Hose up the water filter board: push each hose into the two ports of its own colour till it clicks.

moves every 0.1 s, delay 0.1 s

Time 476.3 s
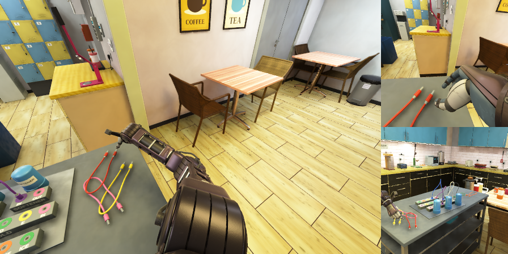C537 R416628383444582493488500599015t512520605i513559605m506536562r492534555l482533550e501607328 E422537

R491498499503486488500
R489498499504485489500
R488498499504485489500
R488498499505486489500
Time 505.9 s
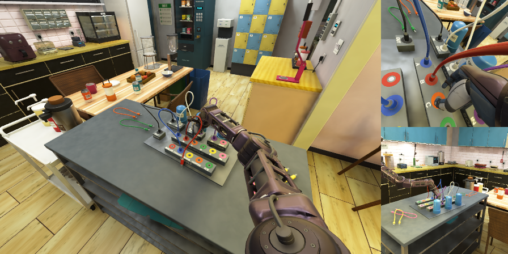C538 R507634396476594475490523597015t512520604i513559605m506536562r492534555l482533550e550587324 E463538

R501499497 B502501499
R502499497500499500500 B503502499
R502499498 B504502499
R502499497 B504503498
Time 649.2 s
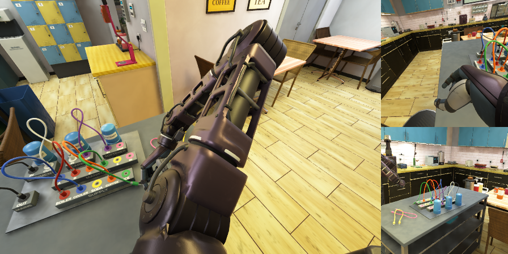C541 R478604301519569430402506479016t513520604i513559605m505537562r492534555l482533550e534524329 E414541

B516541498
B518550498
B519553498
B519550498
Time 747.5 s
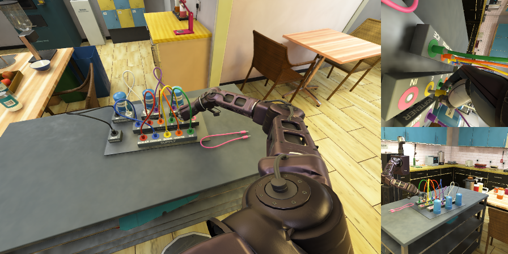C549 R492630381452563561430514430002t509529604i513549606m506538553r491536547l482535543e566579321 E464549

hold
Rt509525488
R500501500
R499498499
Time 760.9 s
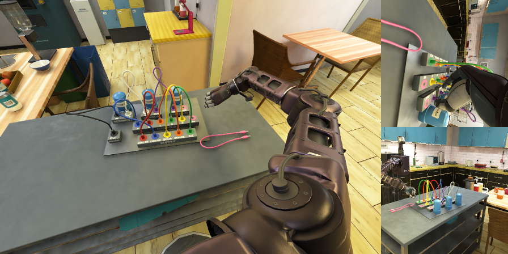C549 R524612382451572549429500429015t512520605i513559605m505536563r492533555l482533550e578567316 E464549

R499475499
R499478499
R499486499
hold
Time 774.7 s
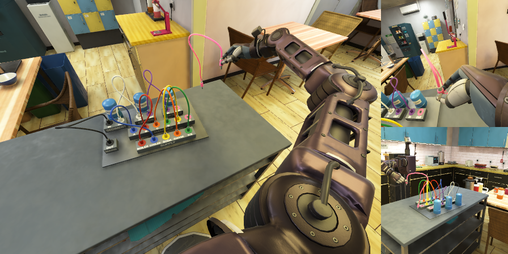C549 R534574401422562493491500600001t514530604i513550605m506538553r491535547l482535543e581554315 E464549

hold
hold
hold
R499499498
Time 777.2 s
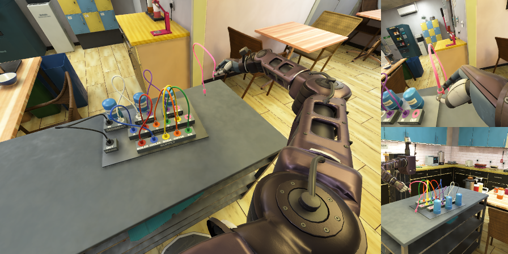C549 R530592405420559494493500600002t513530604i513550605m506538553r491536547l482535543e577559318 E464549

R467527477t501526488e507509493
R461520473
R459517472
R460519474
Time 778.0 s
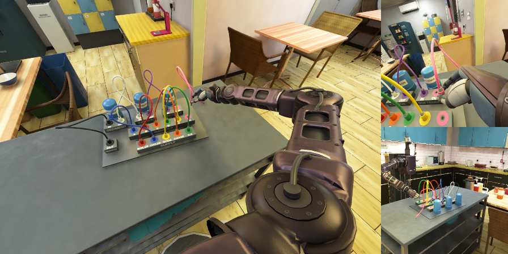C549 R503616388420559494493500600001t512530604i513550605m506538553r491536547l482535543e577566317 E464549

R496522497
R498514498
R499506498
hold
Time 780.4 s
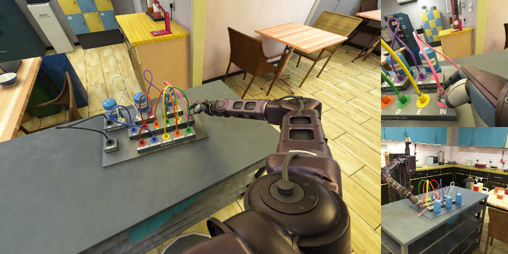C549 R500631385424564493493503600002t512530604i513550605m506538553r491536547l482535543e573572319 E464549

hold
hold
hold
R500501498t505528487i506472485
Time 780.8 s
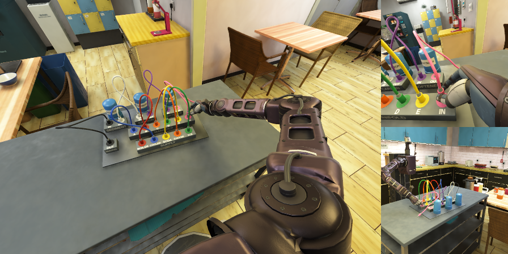C549 R501631385424564493493503600002t513530604i513550605m506538553r491536547l482535543e573571319 E464549

R500502497501500500500t505529486i506471484
R500505497t505529485
R500507497i506470483
R500509497
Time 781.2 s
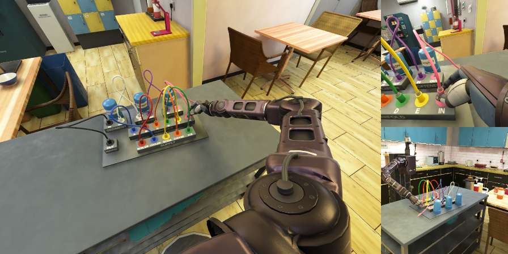C549 R501632385424564494493502600001t514530604i514550605m506538553r491536547l482535543e573573319 E464549

R499509497
R499509496
R499510495t502528486
R499512496
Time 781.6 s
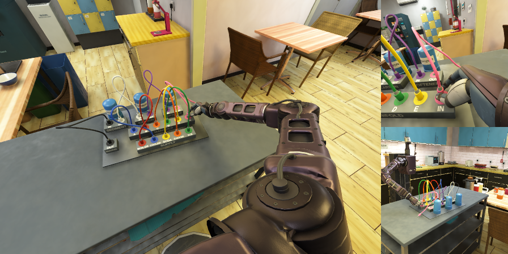C549 R501633385423564494494501600001t515530604i514550605m506538553r491536547l482535543e573575318 E464549

R499514496
R499511496
Rt501529485
hold
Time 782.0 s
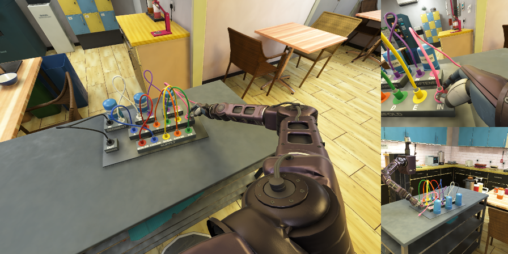C549 R501635386423564495494501600001t516530604i514550605m506538553r491536547l482535543e573577318 E464549

hold
R499502498t501526487i505472486
R499496499t500524488i504474487
R499496500t501523489i504475488
Rt502522490i504477489
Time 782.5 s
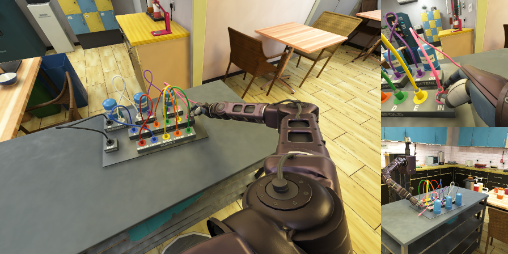C549 R501634385424564494493502600002t513530604i513550605m506538552r491536547l482535543e573575318 E464549

R501497499t503522491i504478490
hold
R500498499t502516494i502483493
Rt501506498i501494498
Rt500499500i500501500
Rt500497500i500503500
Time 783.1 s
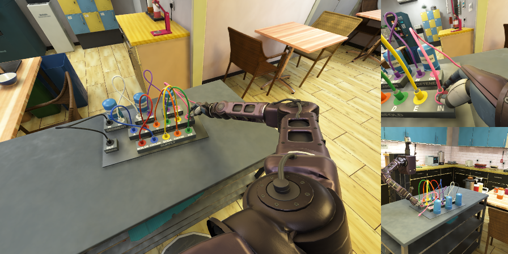C549 R501634385424564493493502600003t513529604i513551605m506538552r491536547l482535543e573575318 E464549

Rt500496500i500505500
Rt500493500i500506500m500499504r500500503l500500502
Rt500495500i500504500m500500505r500499503l500499503
Ri499502500m500501506r500498506l500498505
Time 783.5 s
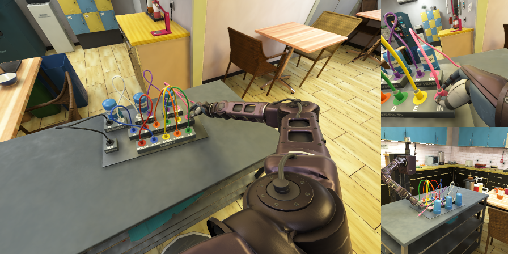C549 R501634385424564493493502600009t513524604i513555606m506537553r491536547l482535543e573574318 E464549

R500498499t499497500i499502500m500500505r500500504l500499503
R504495499m499500504r500500503l500500503
R510490500m499499503r500500502l501500501
R520481500r500500502l501500501
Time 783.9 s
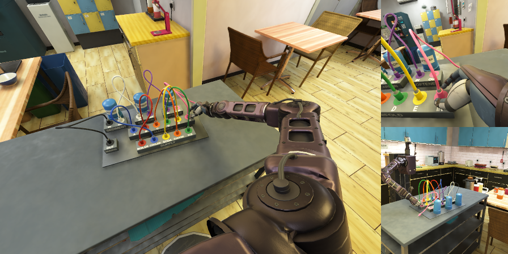C549 R502632385424564493493502600016t513520604i513559606m505537560r492535553l482533548e574573317 E464549

R529473501l500500501
R536470504m500500501r500500501l500500501
R540470508l500500501
R541471514r500499501
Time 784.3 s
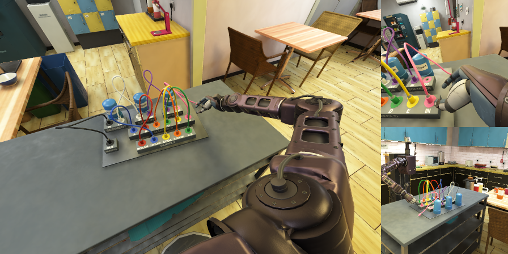C549 R514623386424564494493502600016t512519604i513559606m505537562r492535554l482533549e581568314 E464549

R541472517
R535477516
R526483513
R514490508
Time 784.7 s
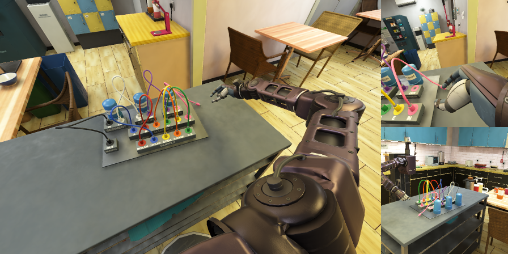C549 R532611393424564493493502600016t512519604i513559606m505537562r492534555l482533550e584564311 E464549

hold
R499500499
hold
R500500497
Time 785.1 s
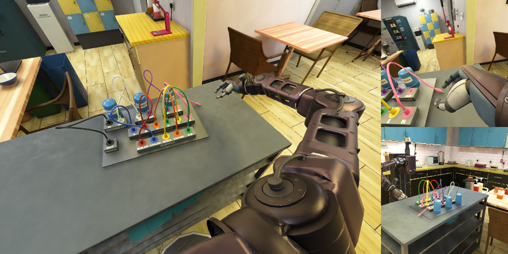C549 R535610395424564493493502600016t512519604i513559606m505537562r492534555l482533550e584564312 E464549

R504498488
R509496479
R507496482
hold
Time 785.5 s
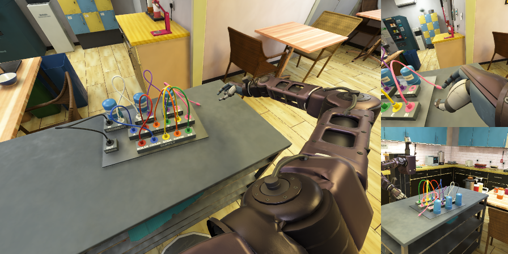C549 R537609389424565494493502600016t512519604i513559606m505537562r492534555l482533550e588561308 E464549

hold
R499500501
hold
B498495504
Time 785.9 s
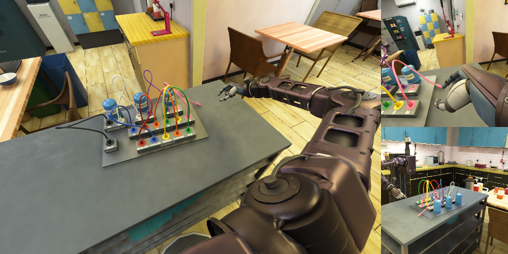C549 R537609389424564493493502600016t512519604i513559606m505537562r492534555l482533550e589559307 E464549

B495487510
B492477516
B490469522
B488461528
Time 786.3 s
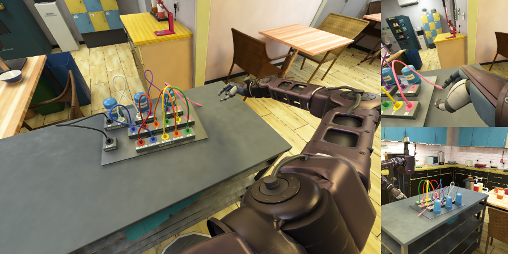C549 R538609389424564493493502600016t512519604i513559606m505537562r492534555l482533550e588559307 E464549

B486454533
B484450536
B483448539
B483446540
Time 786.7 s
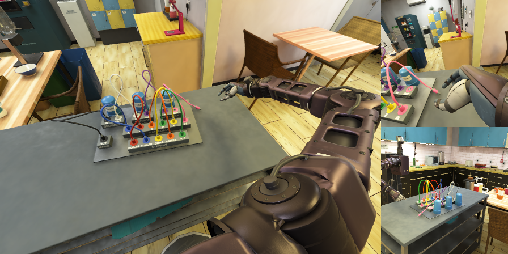C549 R538609389424564493493502600016t512519604i513559606m505537562r492534555l482533550e587559306 E464549

B483446539
B484447538
B485452535
B486457532
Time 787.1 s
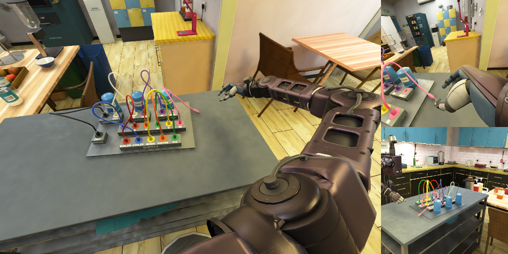C549 R537609389424564493493502600016t512519604i513559606m505537562r492534555l482533550e586559306 E464549

B488464527
B490471522
B493479515
B496488508
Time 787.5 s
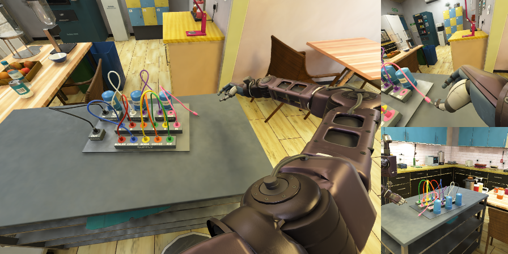C549 R537609389424564493493502600016t512519604i513559606m505537562r492534555l482533550e587559306 E464549

hold
hold
hold
hold
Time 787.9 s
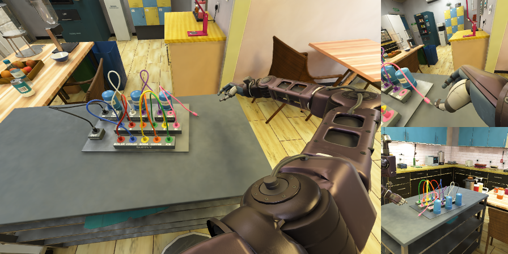C549 R537609389424564493493502600016t512519604i513559606m505537562r492534555l482533550e589559307 E464549

hold
hold
hold
hold
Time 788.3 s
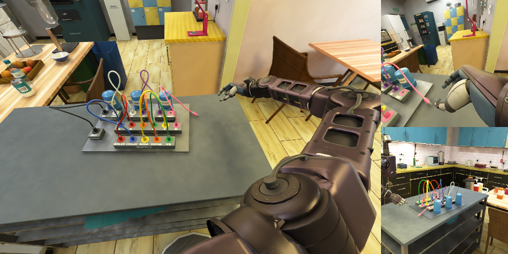C549 R537609389424564493493502600016t512519604i513559606m505537562r492534555l482533550e588559307 E464549

R494502500500501496500
R488506501500502491500
R480510502501504488500
R474512503501504486500
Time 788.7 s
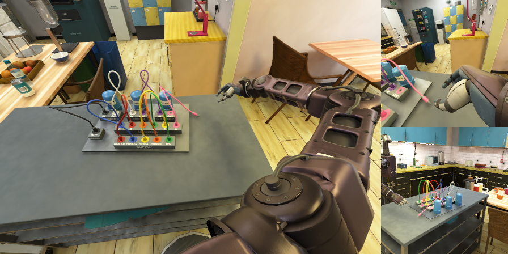C549 R534611389429571495495503600016t512519604i513559606m505537562r492534555l482533550e588560308 E464549

R469515504501504485500
R466517506501505484500
R465518507501505484500
R467517506501505483500
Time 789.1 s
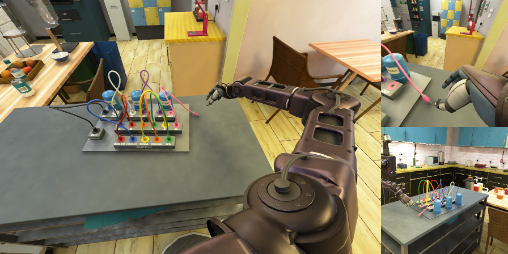C549 R522618392446584499502502600016t512519604i513559606m505537562r492534555l482533550e582564313 E464549

R472515505501505483500
R478512503500505483500
R485510502500505483500
R489509501500505483500e475504513
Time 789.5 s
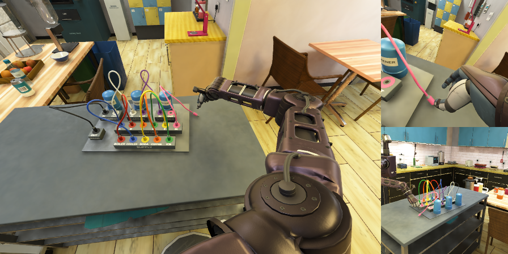C549 R512625394471596502510501599016t512519604i513559606m505537562r492534555l482533550e569571322 E464549

R492512500499505485500
R494515500499504488500
R496517499499502492500
R497514499
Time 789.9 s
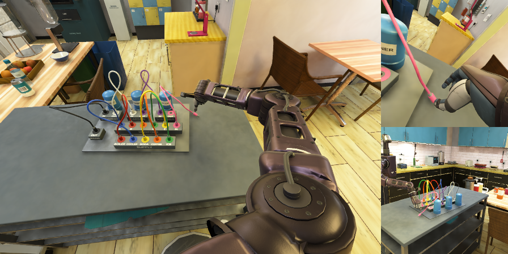C549 R510631395487599502516500599016t512519604i513559606m505537562r492534555l482533550e562573325 E464549

R499509499500500499500
R500503499
hold
hold
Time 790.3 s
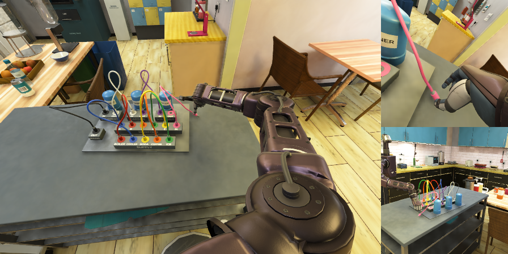C549 R509634395489599502516500599016t512519604i513559606m505537562r492534555l482533550e559575325 E464549

hold
R499500499t500501500i500498500
R500503499t500504499i500495499
R500506499500501499500t501510498i501489498m500500498r500500498l500500499
R499510500t500501500i500499500m500500501r500501500l500500501
R499512500m500500501r500500501
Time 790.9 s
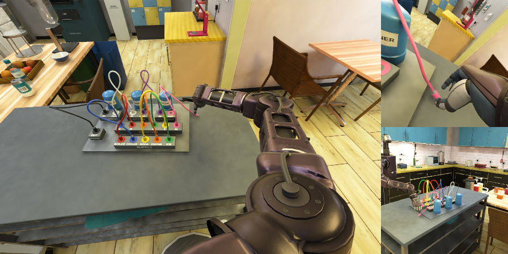C549 R509636395489599502517500599007t513525603i513553605m505537561r492534555l482533549e558576326 E464549

R499511499r500500501
R500508499
R500504499i500501500
hold
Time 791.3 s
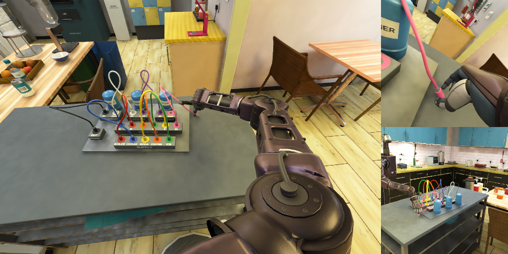C549 R509641395490599501517500599012t512521604i513556605m505537563r492534556l482533551e557578325 E464549

hold
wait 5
Rt500505500i500495500
R499500498
Rt500505500i500495500
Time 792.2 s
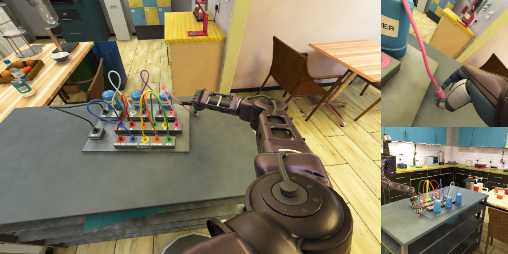C549 R509641395490599502517500599010t512523604i513555606m505537563r492534556l482533551e557578325 E464549

R499501499t500504500i500494500
Rt500504500i500495500
R499499499t500502500i500497500
R500495499t501507498i501493497m500500499r500500499l501500499
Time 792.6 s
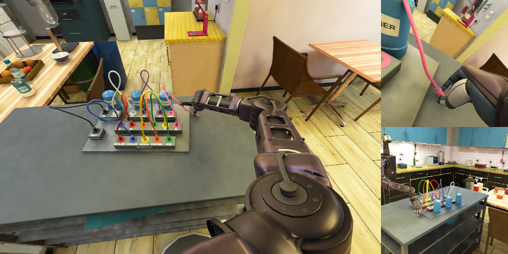C549 R509642395490599502517500599004t512527605i513550606m505537563r492534556l482533551e556578325 E464549

R500491499t502514495i503486494m500500497r500500497l501500498
R500486499t502519492i503481491
R500483498i503482492m500500497l501500498
R500488498t502518493i500482492m500500497r500500498l500500498
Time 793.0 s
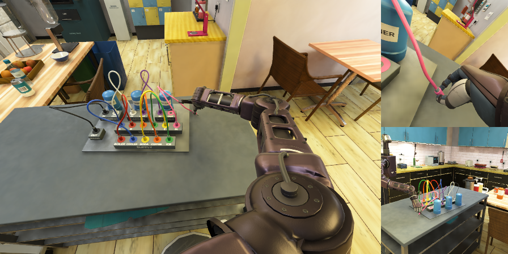C549 R509637395490599502517500599001t512529604i521548605m505537560r492534553l482533549e557577325 E464549

R500495499t505516494i493483492r500500498
Rt509514495i494482491m500500497r500500498l500500498
R500499499t511516495i501481492r500500498l500500498
hold
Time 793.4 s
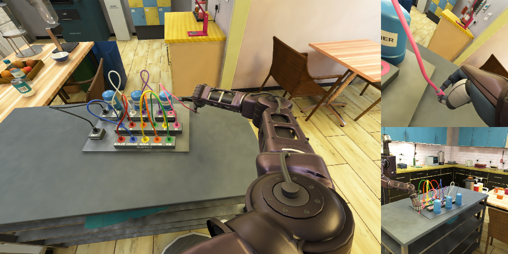C549 R509635395490599501517500599001t512529604i515549605m505537556r492534551l482533546e558576325 E464549

Rt506518493i502482492m500500498r500500498l500501498
hold
Rt500519493i503483493m500500498r500501498l500501498
hold
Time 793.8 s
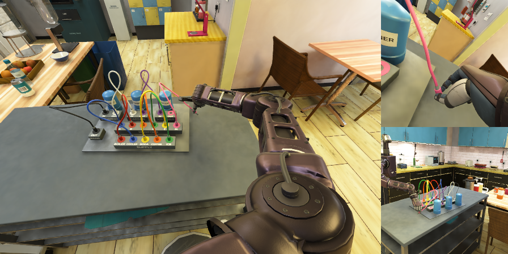C549 R509635395490599502517500599002t517528604i515548605m505537555r492534549l482534544e558576325 E464549

hold
Rt500518493i501482492m500501499r500501499l500501499
Rt501515494i501484493
Rt501509497i499489496m500501499
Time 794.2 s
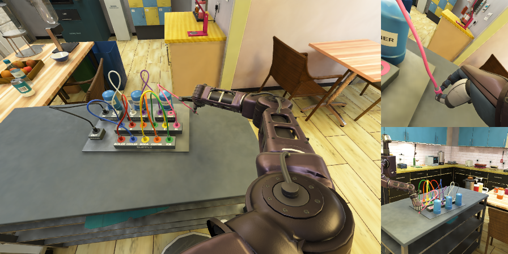C549 R509635395490599502517500599002t515529604i515549606m505537553r492535548l482535543e558576325 E464549

Rt501507498i499491497r499501499
hold
Ri500492497
Rt501509497
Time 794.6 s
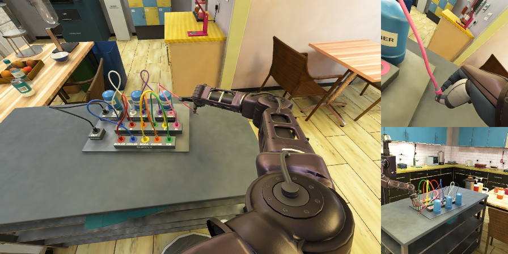C549 R509635395490599502517500599003t515528605i514549606m505538553r491536547l482535543e558576325 E464549

hold
hold
hold
hold
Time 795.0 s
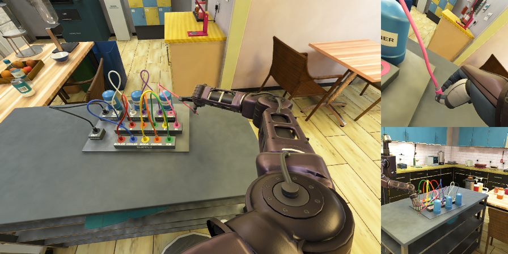C549 R509635395490599502517500599003t515528604i513549605m505538553r491536547l481535543e558576325 E464549

Rt501511496i502489496
Rt500512496i502488496
R499498499500500501500t500513496
R498494499501500505500i502487495
R497488499502499509500
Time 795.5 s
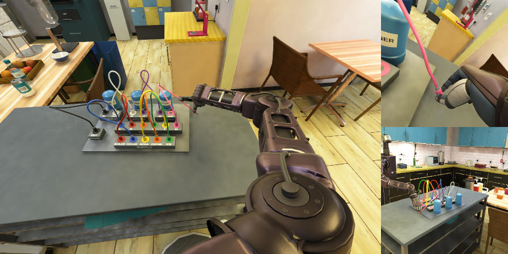C549 R509635395487599502517500599002t514528604i513549606m505538553r491536547l481535543e559575325 E464549

R494483498502498514500
R490481498503497517500
R486482498503497519500
R483486498502497519500
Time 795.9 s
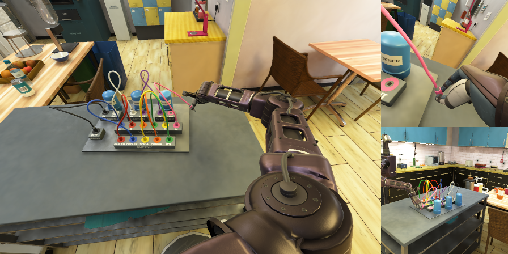C549 R505628395468595505514500599002t514528604i513548605m505538553r491536547l481535543e564574324 E464549

R480491498502497519500
R479495498502497519500
R478498498502497519500
R477500498501497519500
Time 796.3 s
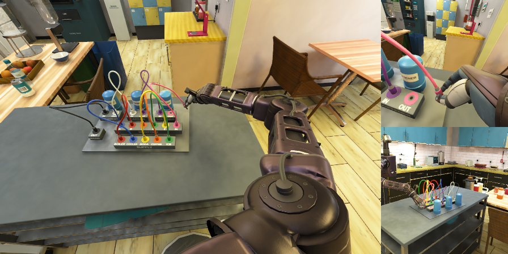C549 R496625395442582505509500600003t514528604i513548605m505538553r491536547l481535543e566575322 E464549

R477502497501497518500
R477503498501497519500
R477505498501497519500e488507503
R478506497501497518500e486501506
